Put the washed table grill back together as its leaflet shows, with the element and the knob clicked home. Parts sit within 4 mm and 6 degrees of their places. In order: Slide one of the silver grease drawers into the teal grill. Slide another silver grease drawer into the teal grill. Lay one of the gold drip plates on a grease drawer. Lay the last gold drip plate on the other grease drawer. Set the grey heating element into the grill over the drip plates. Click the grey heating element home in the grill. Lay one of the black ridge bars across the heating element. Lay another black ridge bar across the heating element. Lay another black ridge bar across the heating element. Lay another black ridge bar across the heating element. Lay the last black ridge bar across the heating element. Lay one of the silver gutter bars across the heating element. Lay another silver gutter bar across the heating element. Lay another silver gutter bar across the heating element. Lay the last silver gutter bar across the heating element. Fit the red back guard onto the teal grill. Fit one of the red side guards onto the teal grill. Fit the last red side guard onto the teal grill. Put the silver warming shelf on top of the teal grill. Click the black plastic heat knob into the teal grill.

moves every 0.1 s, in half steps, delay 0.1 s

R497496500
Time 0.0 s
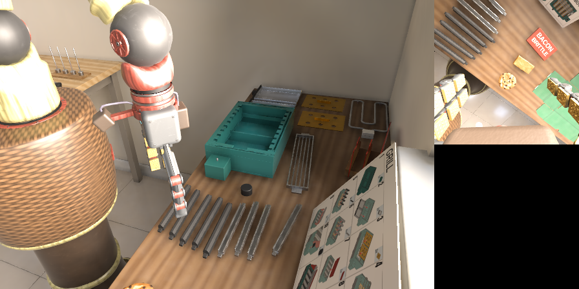C533 R477599362500600500536500407132e418454405

R497500500
R499508502e504514498
R497522503e503528500
R497534503e503540500
R496542502e505546497
R497548500e508550494
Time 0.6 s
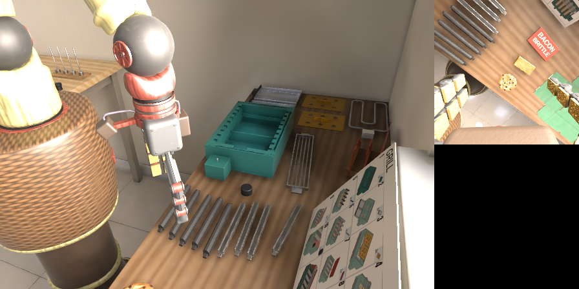C533 R477605362500600500536500407132e418461405

R497550500e507550495
R497544500e504548498
R496540502e503546500
R496540502e503546500
R497542503e504548498
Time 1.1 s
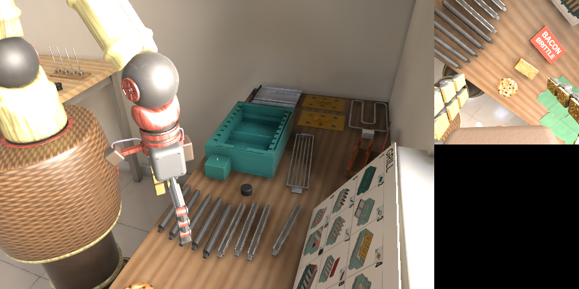C533 R476617362500600500536500407132e419473405

R499542502e504548498
R499540502e503546500
R497540500e501546498
R497542500e504546498
R497538500e504544498
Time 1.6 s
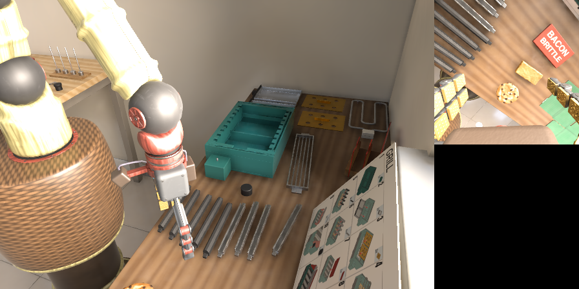C533 R477629362500600500536500407132e419484405

R497536500e503542500
R497538500e503544500
R496540502e504546498
R497538503e504544498
R499532502e503540500
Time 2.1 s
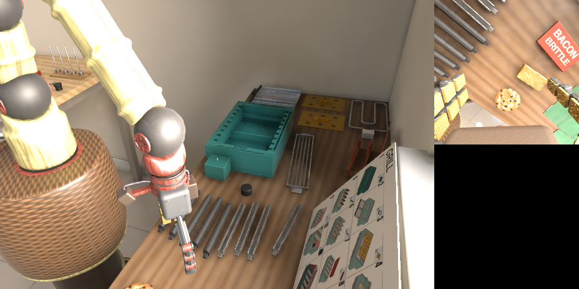C533 R477639362500600500536500407132e419495405

R499526502e499536502
R497514500e497526503
hold
hold
hold
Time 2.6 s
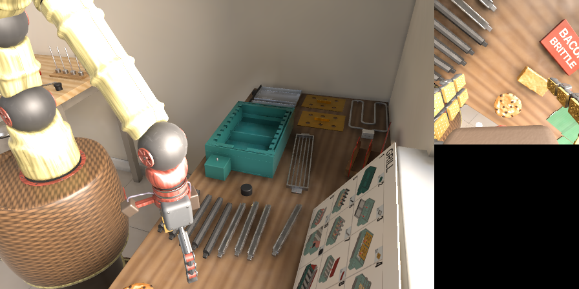C533 R476644362500600500536500407132e418500405

hold
hold
R506484521500500500460
R517472545500502500460
R532472575498504499460
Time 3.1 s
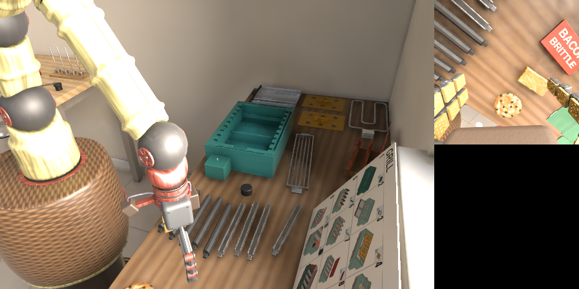C533 R478643364500600500536500407132e418498408

R541484598500506497500
R547492610501506498460
R548494609503508497460
R548494609503510497460
R548496609503512497460
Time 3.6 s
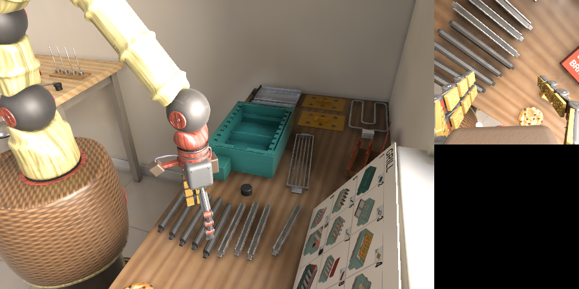C533 R489640389501600499530499405097e420497420

R548496612503512497460
R548496612503514497460
R548494612504514495460
R550494610504516495460
R550494610504516495462
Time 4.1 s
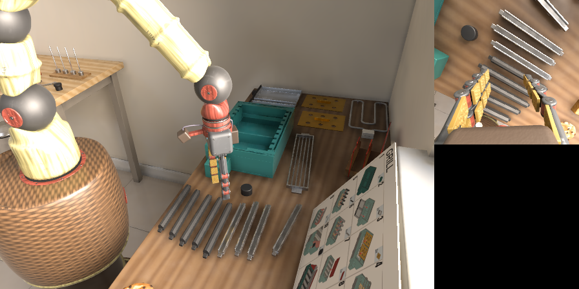C533 R501639417503600499519499402052e425498431

R551494611503516497500
R550496610501518496500
R550494610502518494500
R547496610502518494500
R550494610502518494500
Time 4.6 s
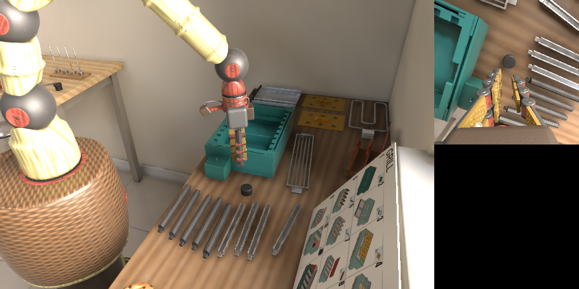C533 R514639444506600499503499400018e432501442

R550496610501518496500
R551494611503518497500
R550494610503518497500
R549494607501518496500
R549494607502516494500
